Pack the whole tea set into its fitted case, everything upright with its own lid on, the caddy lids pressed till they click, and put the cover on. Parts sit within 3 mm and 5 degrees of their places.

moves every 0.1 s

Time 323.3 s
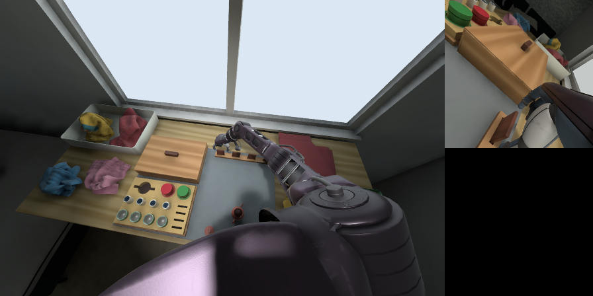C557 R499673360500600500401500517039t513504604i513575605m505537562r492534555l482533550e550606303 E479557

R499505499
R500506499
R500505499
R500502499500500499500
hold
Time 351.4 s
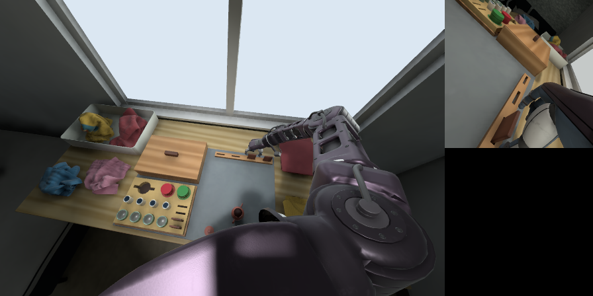C557 R541674352500600500401500516039t512504605i512575605m505536562r492534556l482533550e572575315 E479557

R499505499
hold
hold
hold
Rt500504500i500494500
hold
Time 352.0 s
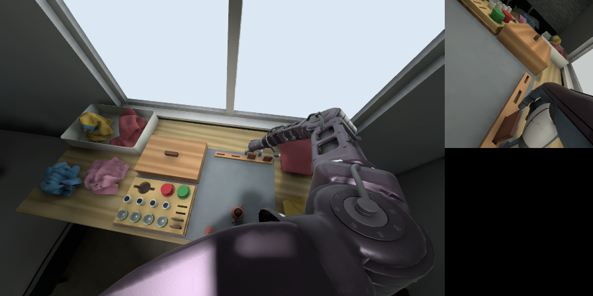C557 R541675352500600500401500516037t512505605i512572605m505536562r492534556l482533550e572576315 E479557

Ri500494500
Rt500503500i500494500
Rt500503500i500495500
Rt500503500i500495500
Rt500504500i500495500
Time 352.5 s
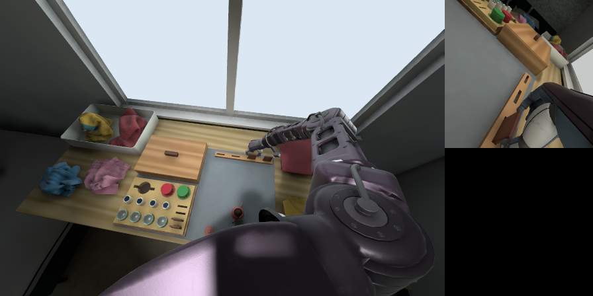C557 R541675352500600500401500516029t512510605i512565605m505536562r492534556l482533550e572576315 E479557

Rt500504500i500498500
Rt501502500i501498500
Rt501507499i502493499m500500499r500500499l500500499
Rt501511499i502487498m500500497r500500497l500500498
Rt500513498i501486497l501500498
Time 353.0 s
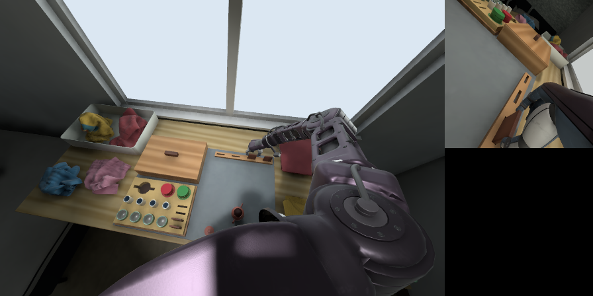C557 R541675352500600500401500516026t513511604i513563605m505536560r492534554l482533549e572576315 E479557

R500498499t500514498i501485497m500500497l501500498
R500493499m500500497r500500498l501500498
R498486497t501514498r500500498
R493479491m500500497r500500498l500500498
R486477482
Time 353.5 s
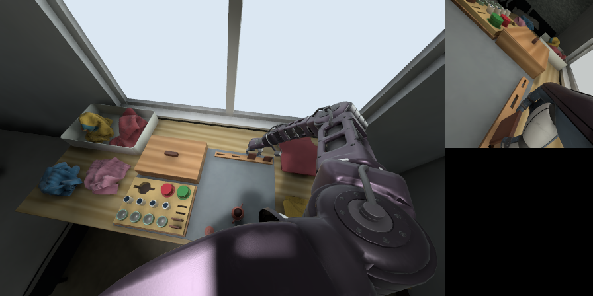C557 R540669350500600500401500516026t512511604i512563605m505536556r492534551l483533546e574571315 E479557

R476480471m500500498r500500498l500500498
R468485462m500500498r500500498
R463489458
R461491457m500501498r499501498l500501498
R459492457
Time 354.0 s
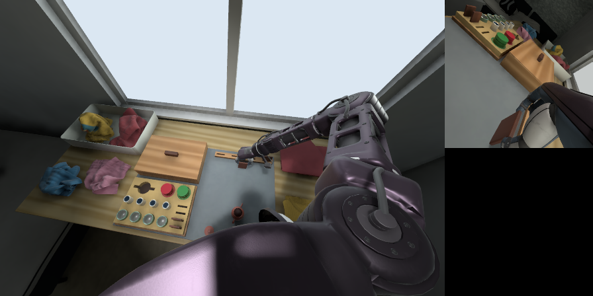C557 R523663332500600500401500516026t512511604i512563605m505537553r492534548l482534544e579564315 E479557

R459493459
R458494459
R457494461498499500500e480509510
R455494464494499499500r500501499l500501500
R454495468489500498500
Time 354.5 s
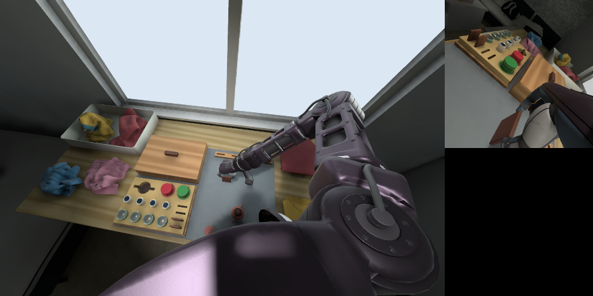C557 R502660313501600495401502515026t512511604i512563605m505537553r491535547l482535543e571566319 E479557

R454495470487500497500
R453496472487499497500
R452497472487499497500
R451498474487499497500
R450499474486498497500
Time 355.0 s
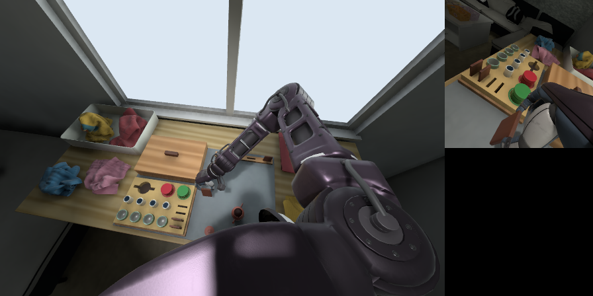C557 R479659299507596473401511513026t512511604i512563605m505537553r491536547l482535543e545567327 E479557

R450500475487498497500
R449502476487498497500
R452504478487498498500
R459506484489498498500
R467507488490499499500e457503485
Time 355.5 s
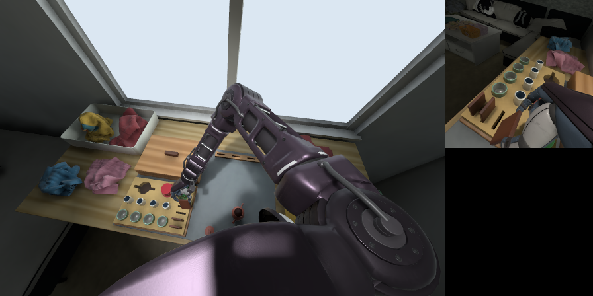C557 R457660289512587453402517506026t512511604i512563605m505537553r491536547l482535543e512564325 E479557

R476509491493499499500e476511488
R488512493496499499500
R495511497
R499507498
hold
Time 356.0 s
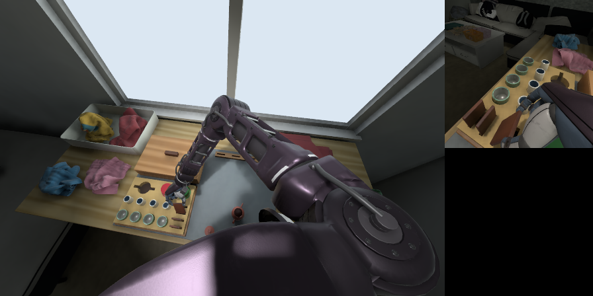C557 R452664286514584448402518504026t512511604i512563605m505537553r491536547l482535543e505569321 E479557

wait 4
R500500500
hold
hold
hold
R499501499499500499500
R498502499498501499500
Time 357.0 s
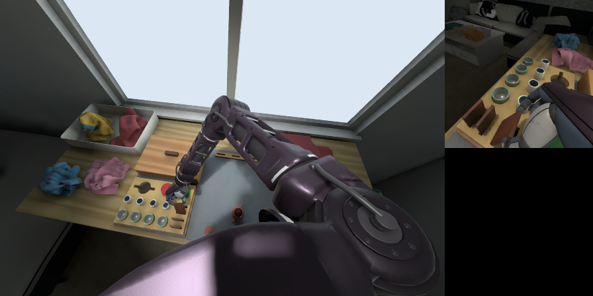C557 R452665287514584448402519504026t512511604i512563605m505537553r491536547l482535543e505570320 E479557

R498503499497501499500
R499504499
R499504500
R500504502
R500503502502500500500e502503500
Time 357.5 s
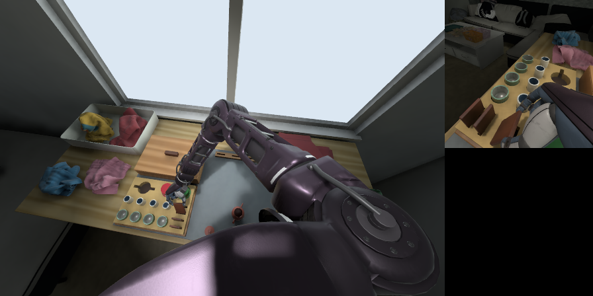C557 R452667287514583446402519504026t512511604i512563605m505537553r491536547l482535543e504572320 E479557

R500501499508500498500e500496501
R499498495511500498500
R498497495508500500500
hold
R500500499501500500500
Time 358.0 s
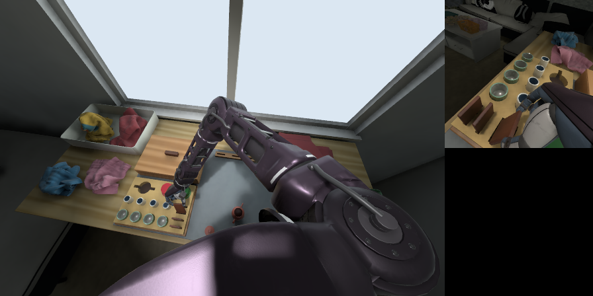C557 R452667287515588455402520507026t512511604i512563605m505537553r491536547l482535543e503569320 E479557

hold
hold
hold
R498494497503500502500
R500491496506500503500
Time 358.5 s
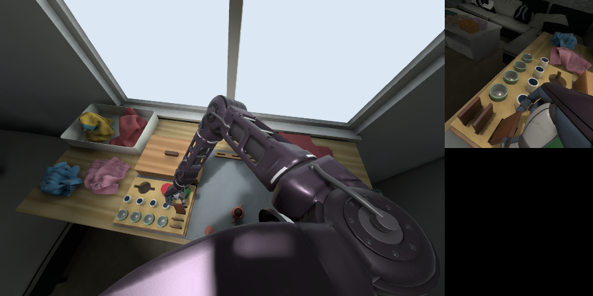C557 R451665286514589457402519507026t512511604i512563605m505537553r491536547l482535543e503569320 E479557

R502490494510501503500e503491504
R504491493512501503500e505494504
R503494494509501502500e505498503
R501497497504500501500e502500501
hold
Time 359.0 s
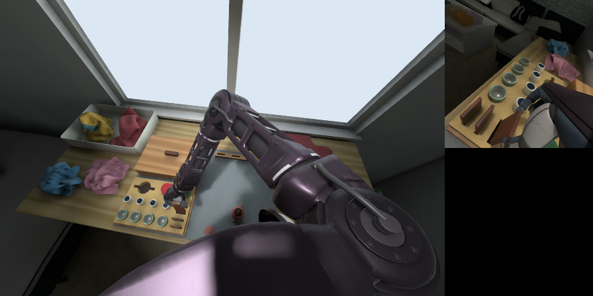C557 R452663285510595469402514510026t512511604i512563605m505537553r491536547l482535543e504566321 E479557

hold
hold
Re504503501
Re509508502
R500500499e515513503
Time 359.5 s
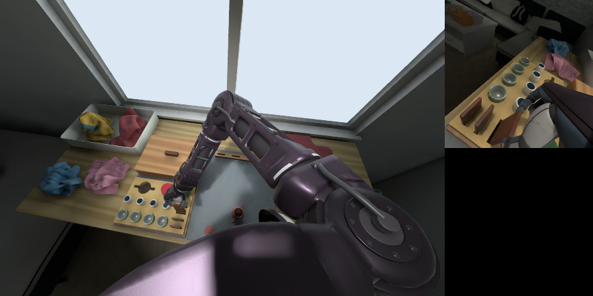C557 R452663285510595469402514510026t512511604i512563605m505537553r491536547l482535543e506567322 E479557

Re519516503
Re521518502
Re523520501
Re524523499
Re526527497
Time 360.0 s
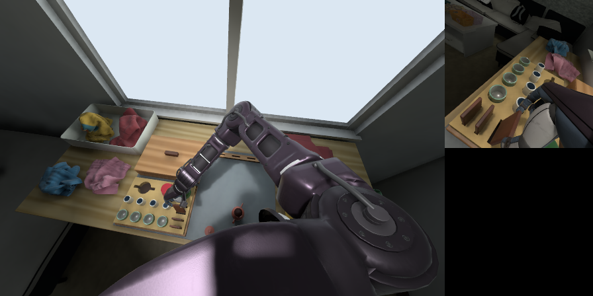C557 R452663285510594469402514511026t512511604i512563605m505537553r491536547l482535543e516576322 E479557

Re528531493
R500500498e528533489
Re528535485
Rt502514498r500501500e526538480
Re523537477
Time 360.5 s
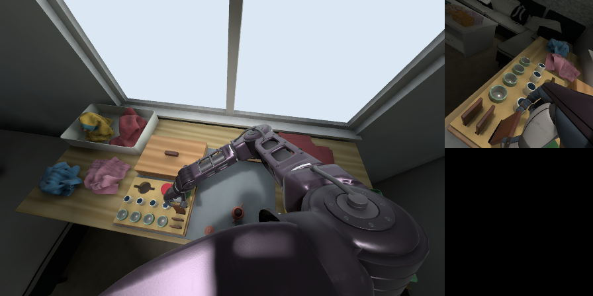C557 R452662284510594469402514510026t513511604i512563605m505537553r491536547l482535543e529593316 E479557

Re515524483
hold
R499500500
hold
hold
hold
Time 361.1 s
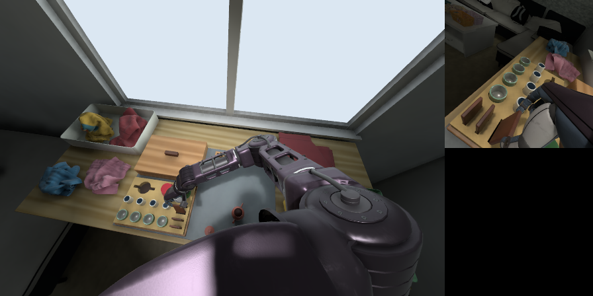C557 R452663285510595469402514510026t514511604i512563605m505537553r491536547l482535543e533599312 E479557

R499501500496499499500
R498502502492498499500
R497503504490498499500
R497504504489498499500
R498504504489499499500
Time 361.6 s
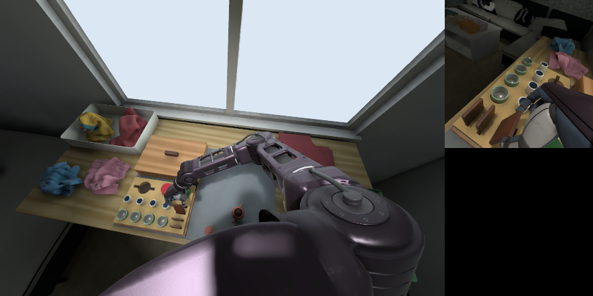C557 R452664286512590458402516506026t514511604i512563605m505537553r491536547l482535543e531597313 E479557

R498503504490499499500
R498503503492499499500
R498503502495499499500
R498504501497499500500t500514498
R499504500
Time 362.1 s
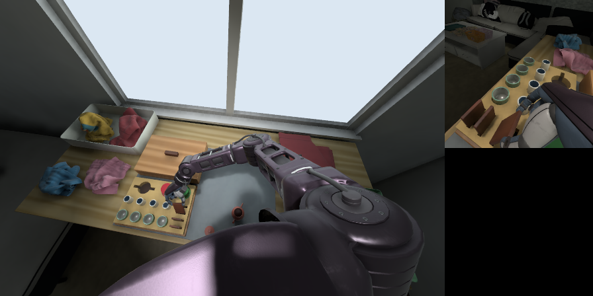C557 R451665287514584447402518502026t514511604i512563605m505537553r491536547l482535543e529598312 E479557

R500504501500500500500
R501504503
R500502501505500499500
R499500496511500498500
R498498493514500498500
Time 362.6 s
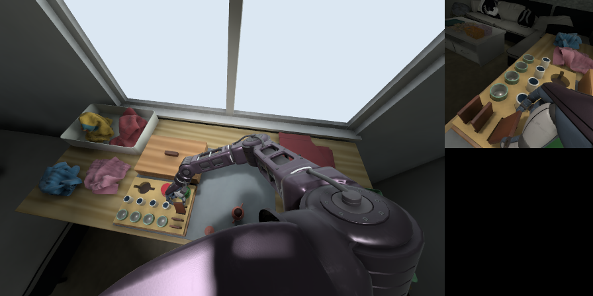C557 R451667288515587453402519503026t513511604i512563605m505537553r491536547l482535543e528597312 E479557

R498497492513500498500
R498498492512500498500
R498498491512500498500
R498499491513500498500
R498499491512500498500
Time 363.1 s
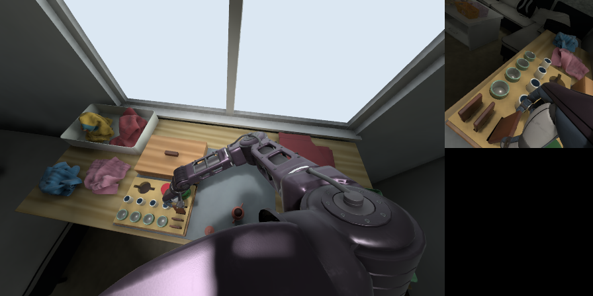C557 R451666285518594472403521507026t513511604i512563605m505537553r491536547l482535543e526597313 E479557

R497499492512500499500
R497500492511500499500
R497500492511500499500
R496500492510500500500
R499501494509500503500
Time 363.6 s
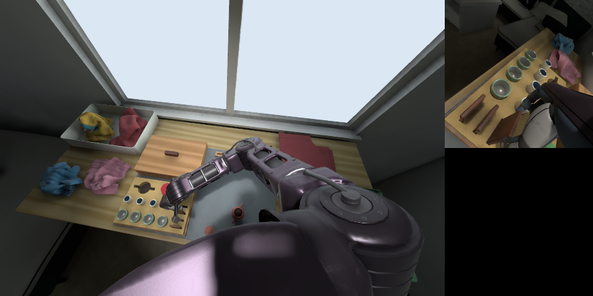C557 R449666282520598491403521512026t513511604i512563605m505537553r491536547l482535543e523600310 E479557

R502502495506500507500
R505503497504500508500
R505504498502500508500e516506497
R504505498501500508500t499515498e515505497
R504506499501500507500
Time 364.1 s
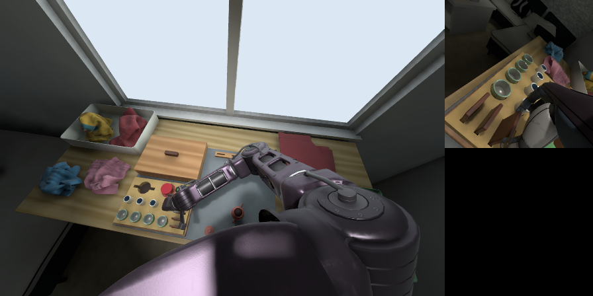C557 R451668281508600497401508513027t513511604i513562605m505537553r491536547l482535543e529603307 E479557

R503506499501500506500
R503506499501500505500
R501506499
R500506500
hold
